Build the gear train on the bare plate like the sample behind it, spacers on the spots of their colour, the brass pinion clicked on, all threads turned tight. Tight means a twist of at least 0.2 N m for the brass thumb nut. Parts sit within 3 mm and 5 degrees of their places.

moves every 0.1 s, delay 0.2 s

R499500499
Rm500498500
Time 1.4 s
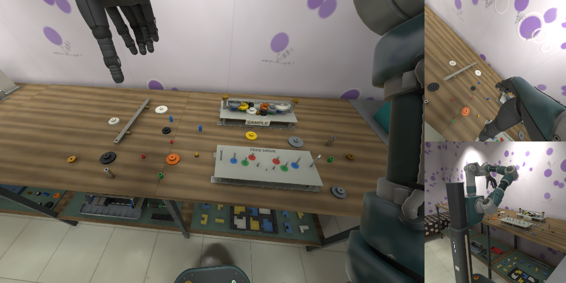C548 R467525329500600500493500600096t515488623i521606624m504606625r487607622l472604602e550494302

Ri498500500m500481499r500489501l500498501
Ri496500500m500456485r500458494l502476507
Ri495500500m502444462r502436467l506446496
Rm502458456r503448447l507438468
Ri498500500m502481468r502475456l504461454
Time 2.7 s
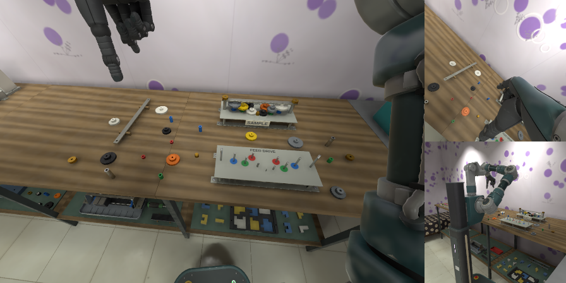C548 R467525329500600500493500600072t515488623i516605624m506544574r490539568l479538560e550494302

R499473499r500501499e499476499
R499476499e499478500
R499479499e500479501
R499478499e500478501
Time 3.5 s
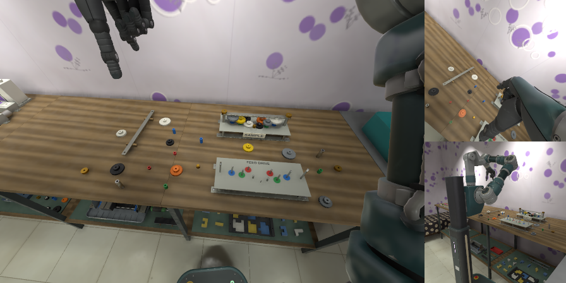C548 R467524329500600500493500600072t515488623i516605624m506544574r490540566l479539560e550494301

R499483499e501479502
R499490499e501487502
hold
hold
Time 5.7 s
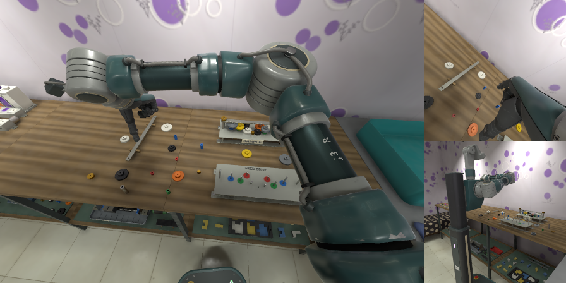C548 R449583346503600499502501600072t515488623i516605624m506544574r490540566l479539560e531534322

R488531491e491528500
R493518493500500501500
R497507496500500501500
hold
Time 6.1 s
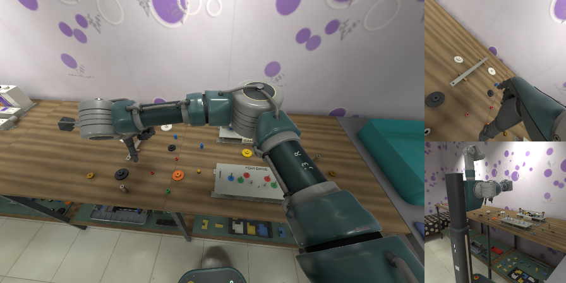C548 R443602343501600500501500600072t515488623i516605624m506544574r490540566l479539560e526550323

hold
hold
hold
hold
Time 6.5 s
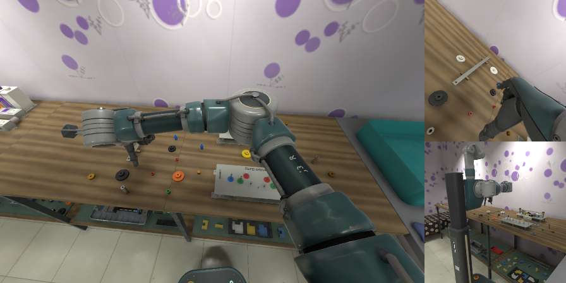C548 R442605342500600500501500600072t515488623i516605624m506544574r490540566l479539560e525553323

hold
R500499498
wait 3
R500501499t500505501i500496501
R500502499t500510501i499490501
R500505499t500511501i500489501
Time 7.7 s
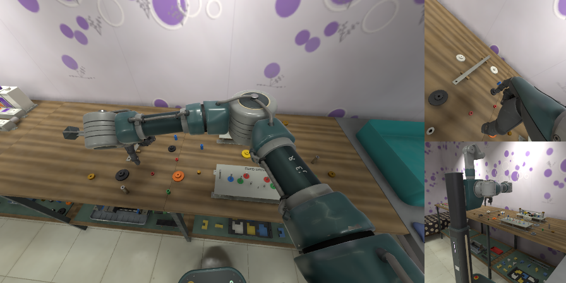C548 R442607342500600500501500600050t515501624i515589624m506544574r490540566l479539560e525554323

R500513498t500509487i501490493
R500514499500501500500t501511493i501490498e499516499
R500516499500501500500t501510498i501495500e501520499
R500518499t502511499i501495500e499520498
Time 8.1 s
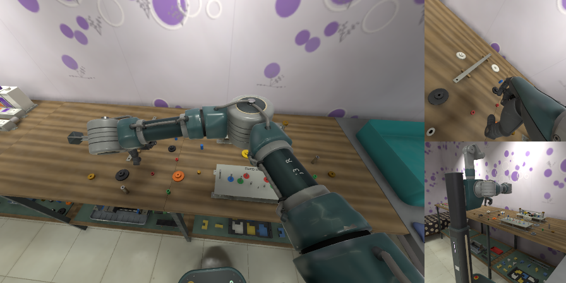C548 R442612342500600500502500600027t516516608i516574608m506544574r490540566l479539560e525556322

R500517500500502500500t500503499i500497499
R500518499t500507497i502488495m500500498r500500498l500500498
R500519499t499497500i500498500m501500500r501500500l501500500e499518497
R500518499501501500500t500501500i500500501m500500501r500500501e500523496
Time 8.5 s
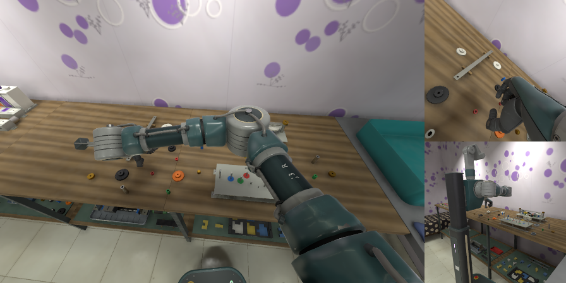C548 R442618342500600500505500600014t517526606i517567607m506543574r490540566l479539560e524563322

R501519499t500503499i500498500m500500501r500500501
R500518499500502500500t501514495i502487494m500500497r500500497l500500498
R500518499t501500500i500499500m500501500r500500499l500499500e499517495
R500517499500501500500t500497502i499506502m500500501r500500501l500500501e500522494
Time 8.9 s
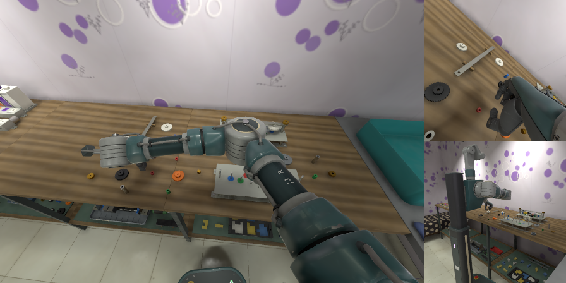C548 R442625342500600500506500600008t517529605i518563606m506543574r490540566l479539559e524570320

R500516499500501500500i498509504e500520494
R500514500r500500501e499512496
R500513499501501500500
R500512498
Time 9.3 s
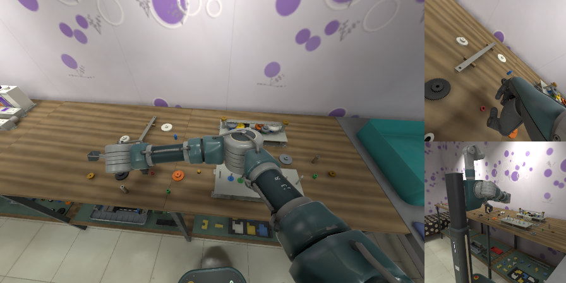C548 R442632342500600499508501600010t517529606i518565607m506543574r490540566l479539560e524577318

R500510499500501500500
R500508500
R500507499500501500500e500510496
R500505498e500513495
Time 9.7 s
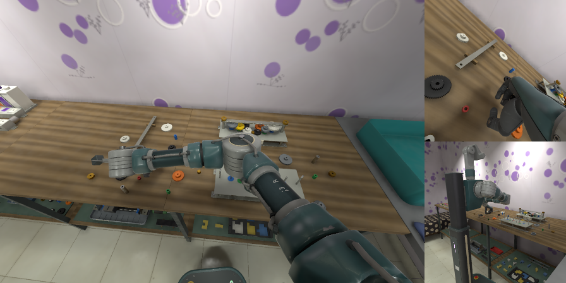C548 R442637342500600500509500600010t517529606i517565608m506543574r490540566l479539560e523580317

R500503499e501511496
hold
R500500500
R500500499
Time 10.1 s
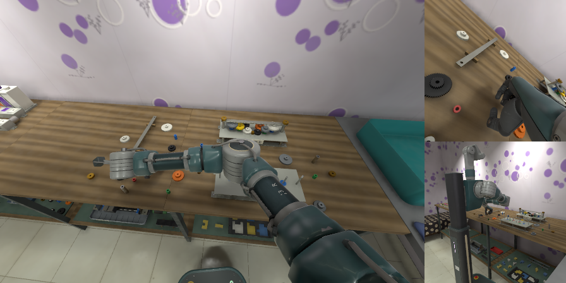C548 R442639342500600500509500600010t517529606i517565608m506543574r490540566l479539560e523584316

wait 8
R496499497500497500500
R492499495500493500500
R485500492500487500500
R481500490500483500500
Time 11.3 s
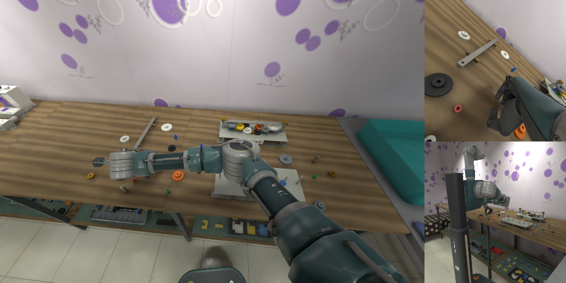C548 R440639341500600500505500600010t517529606i517565608m506543574r490540566l479539560e523584315

R478500488500481501500
R477499488500480501500e496507495
R477499488501480501500e495508495
R478499488501481500500
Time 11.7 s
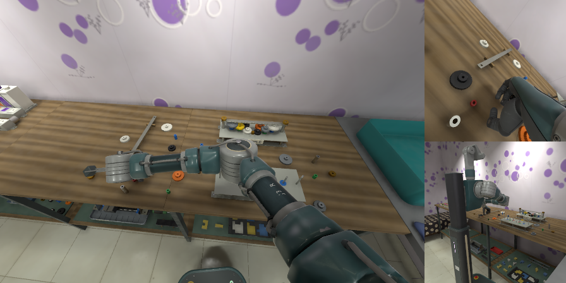C548 R433639338500600500483500599010t517529606i517565608m506543574r490540566l479539560e521584315

R484500491500486500500
R489500494500490500500
R495500497
hold
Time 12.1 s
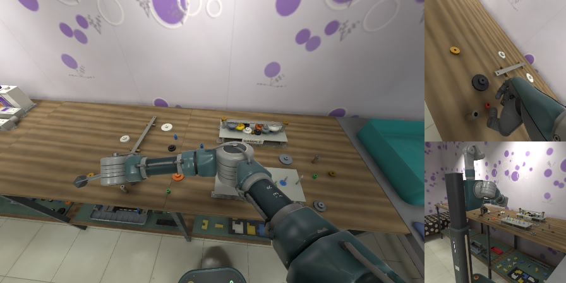C548 R425639334501600500460500592010t517529606i517565608m506543574r490540566l479539560e519585314

hold
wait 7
R500505499
R501510499
R501514499
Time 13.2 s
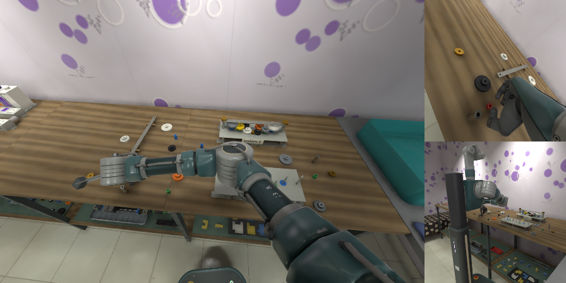C548 R425639334500600500459500591010t517529606i517565608m506543574r490540566l479539560e519585314

R501514499e501512494
R500513499e501514493
R500511499t500502500i500497500e501513493
R500507499t501505500i501495500e500508496
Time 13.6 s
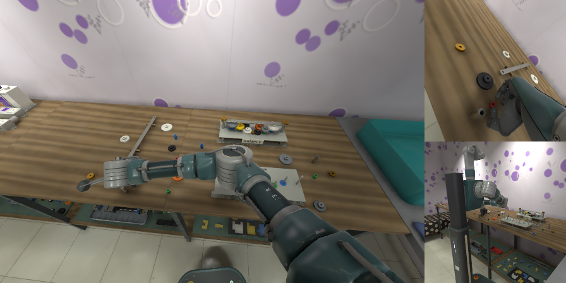C548 R425644334500600500459500591010t517529606i517565608m506543574r490540566l479539560e519588312

R500503499e500503498
R500502499t500503500i500495500e500502499
Rt500502500i500496500
Ri501496500
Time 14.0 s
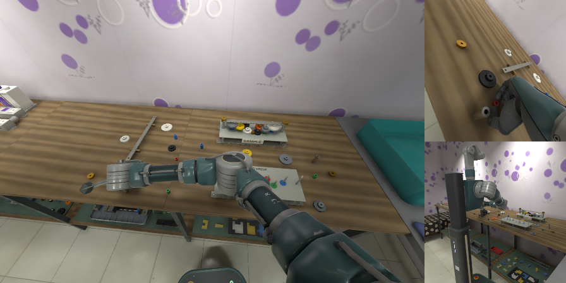C548 R425647334500600500458500591005t518532606i518562607m506543574r490540566l479539560e519592311

Rt500498500i500500501
Rt500500499i500498499m500500498r500500498l500500498
Rt500502499m500500497r500500497
Rt500504498i500497499m500500497l501500497
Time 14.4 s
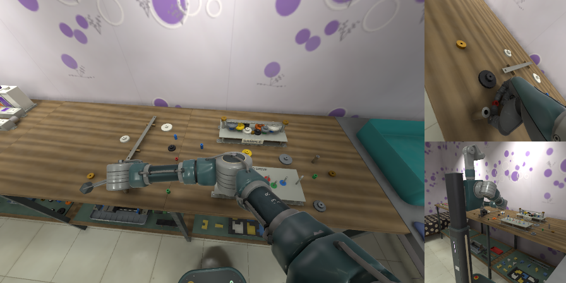C548 R424647334500600500459499591003t518533606i519559607m506543574r490540566l479539560e519592311

Rm500500497r500500497
Rm500500497r500500497l501500497
R501496498m500500497r500500497
R501488498t501502500i501497500m500500497r500500497l500500498
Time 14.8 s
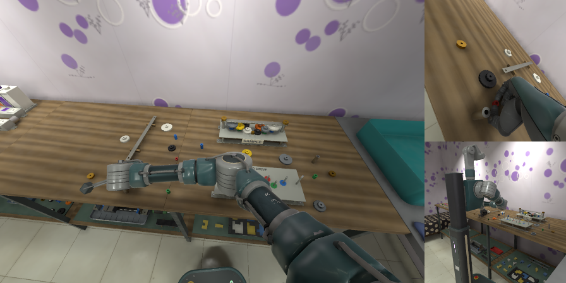C548 R424647334500600500458500591002t517534605i518558607m506543571r490540563l479539557e519592311

R508477499500499500500i501496499m500500497l500500498
R521469500500498500500m500500497r500501498
R538469501500496500500t500503499i500496498m500501498l500501498e540487517
R550475500500493500500e553489516
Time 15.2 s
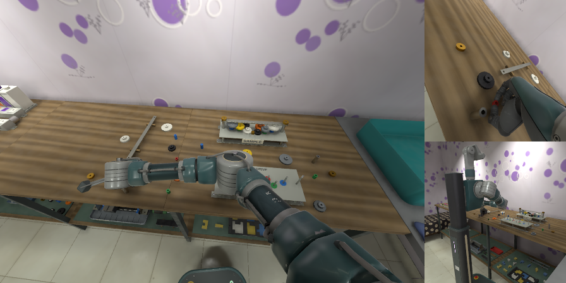C548 R426642333500600500458500591001t518534606i519558608m506544567r491540560l479539554e520590312

R556481500500492500500t500504499m500501499r499501499e561491512
R558485499500492500500e563492506
R558486500500492500500e564490502
R558487499499492499500e564488498
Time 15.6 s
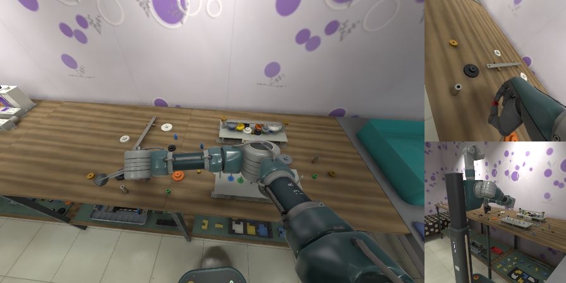C548 R443632334500600500451499587002t517534606i518558607m506544565r490541558l479540553e539586317

R558487500499492499500e563487493
R557486500500492500500e563486487
R557486500500492500500e563484482
R557487499500492499500e561481478
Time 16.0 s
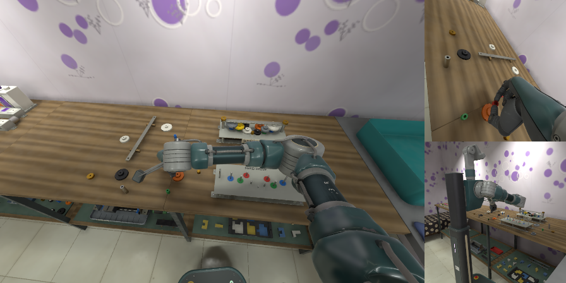C548 R470626334500600500441500580002t517534606i518558607m506545564r490541558l479541552e571580315

R556487499500492499500e559480473
R556486499500492500500e556477468
R556486500499492500500
R557487500499492499500
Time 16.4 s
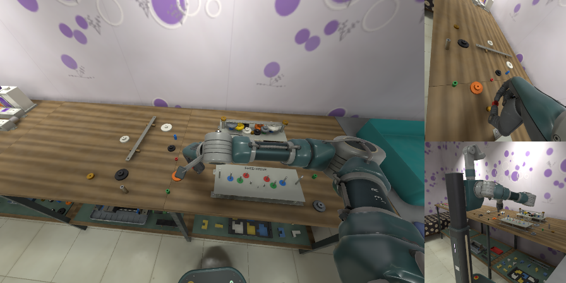C548 R490622334500600501433500574002t517534606i518558607m506545564r490541558l479541552e589575308

R557487500500493499500
R557487499500493500500
R555489499500492500500
R554494500500491500500
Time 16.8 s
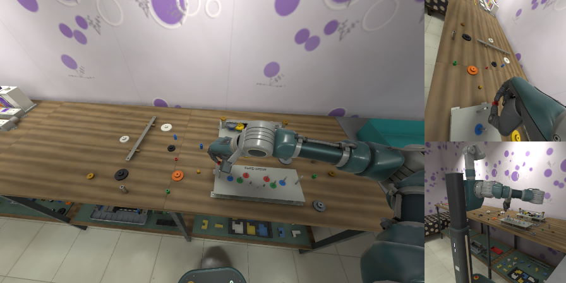C548 R513616334500600500426500567002t517534606i518558607m506545564r490541558l479541552e610566292

R543507500500493500500
R526525500
R509535499
R501531500
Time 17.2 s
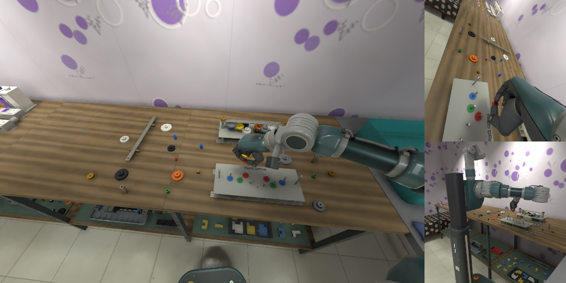C548 R534614335499600500419499559002t517534606i518558607m506545564r490541558l479541552e621560274

R499519499
R499508499
hold
hold
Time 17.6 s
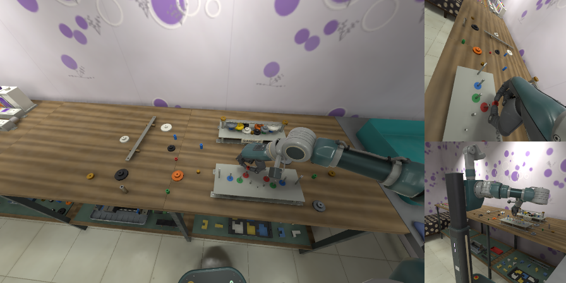C548 R537626335499600500418500558002t517534606i518558607m506545564r490541558l479541552e621563273

hold
hold
hold
R498500499
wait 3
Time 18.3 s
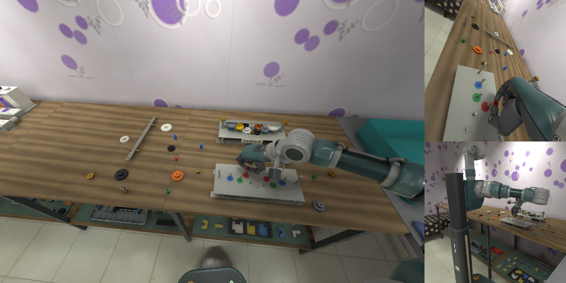C548 R537626335500600500418500558002t517534606i518558607m506545564r490541558l479541552e621563273

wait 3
R499502497501500500500
R498504496502500501500
R498506495502500502500
R498506497
R499506498501500501500
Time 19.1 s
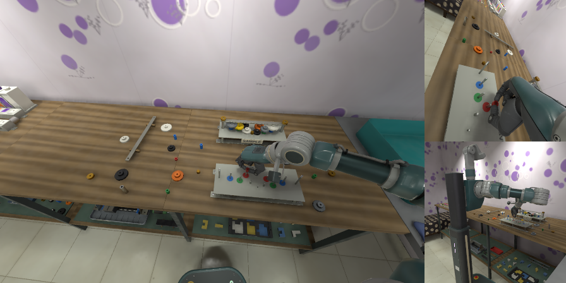C548 R536628334498600502418497558002t517534606i518558607m506545564r490541558l479541552e622563272

R499505499
hold
hold
hold
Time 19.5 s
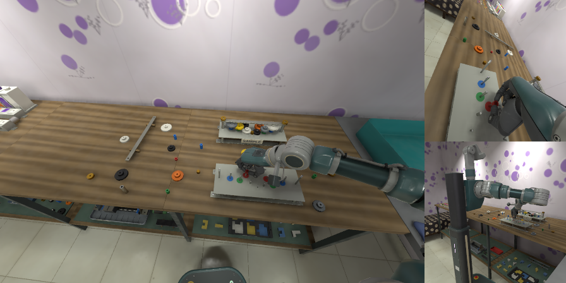C548 R536630333497600503418496558002t517534606i518558607m506545564r490541558l479541552e622564272

hold
hold
Rt502504498r500501499l500501500
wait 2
R499505499e499498502
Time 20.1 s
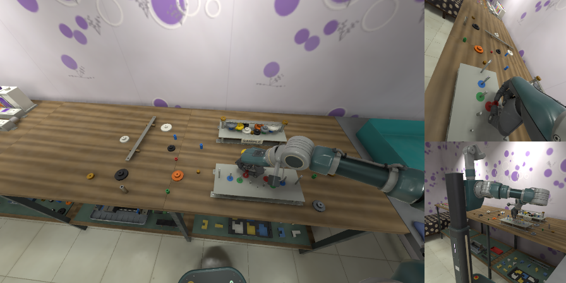C548 R536630334497600503419496558002t518534606i518558607m506545564r490542558l478541552e622564272

R499511499
R499513499
R499512499t500503499i501497499
R499507498t500501500i500499500
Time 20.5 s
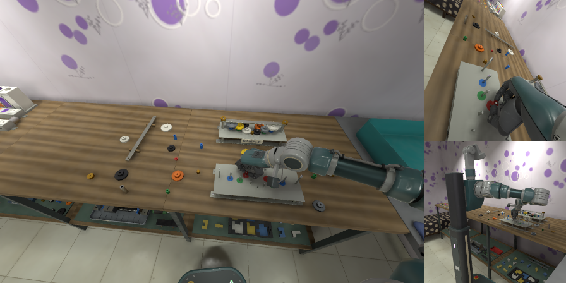C548 R536633334497600502419496558002t519534606i518558607m506545564r490542557l478541552e622564272

R499503499t500499500i500501500
Rt500498500
R499500499i500502499
Rt500497500i499502499
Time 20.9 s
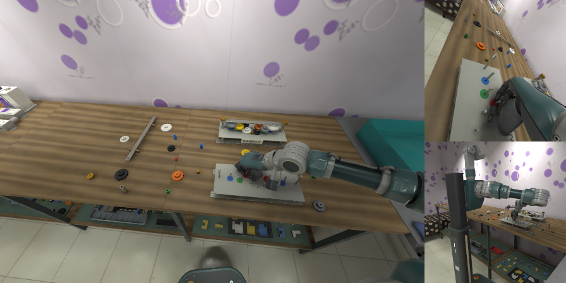C548 R536636333497600502418496558003t519533606i518559608m506545564r490542557l478541552e621565273

Rt500494501i499506500m500500502r500499501l500499501
Rt499494501m500499505r500500502l500499504
Rt499495500m500499507r500498506
Rt499496500m500499507l500500503
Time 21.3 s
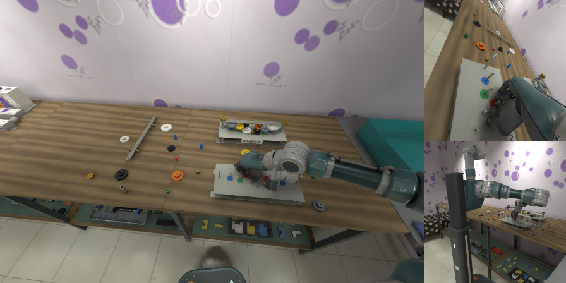C548 R536636333497600503418496558009t519529606i518563607m506545565r490542558l478541553e621565273

R499495499t499498500r500500504
R499486499m500500503r500500502l500500502
R499471499t499502500r500500502
R499457498t500503500r500500502
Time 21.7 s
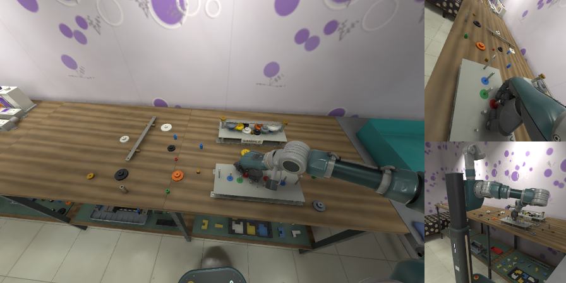C548 R536634333497600502419496558014t517525606i517565608m506543573r490541563l478541556e621565273

R491456501500502500500r500500502
R478467506500506500500
R465484512499511499500l501499501
R457497515499516499500
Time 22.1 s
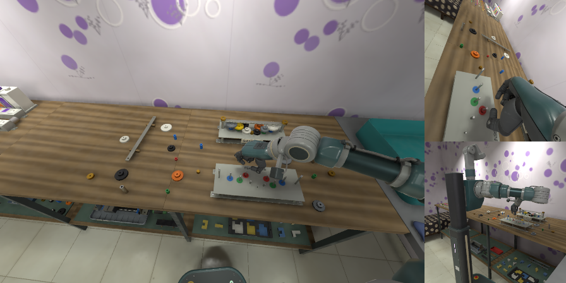C548 R534619334497600503420496560011t517528606i517565608m506543574r490540566l478540558e622561272

R452507517499519500500e467517548
R448511518500521500500
R446512518500521500500
R445512519499521500500l500500501
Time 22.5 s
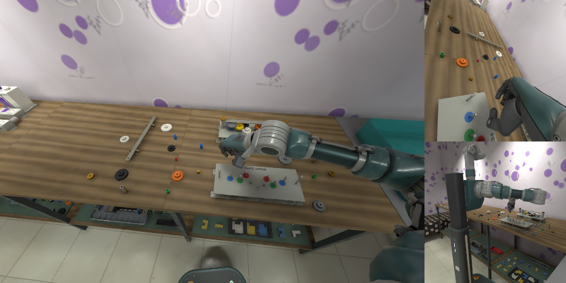C548 R518619341498600502435498576011t517528606i517565608m506543574r490540566l479539559e613566287

R445512519499521500500
R445512519500521500500e436519537
R445512518500521500500e434516531
R446512519500521500500e432514525
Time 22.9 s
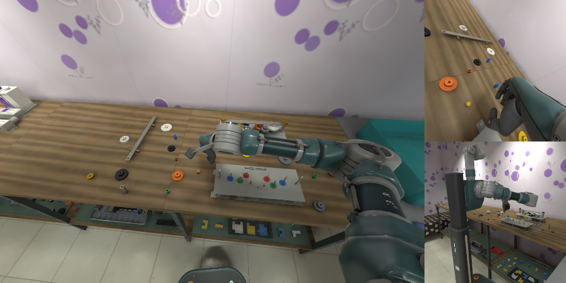C548 R496624349499600501459499591011t517528606i517565608m506543574r490540566l478539560e591576306

R449513517499521499500
R455514515499520499500
R462517512500517500500
R470523510501511500500
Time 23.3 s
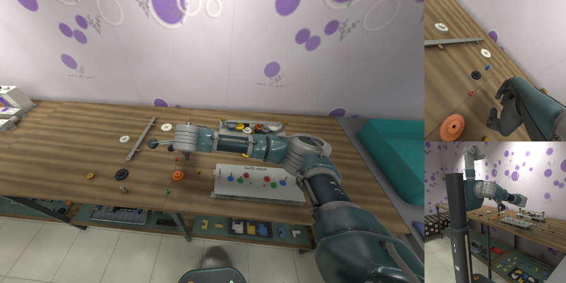C548 R475629356500600500488500599011t517528606i517565608m506543574r490540566l478539560e564581317

R479527507
R490526503500501500500
R497518500e496506497
Re500501499
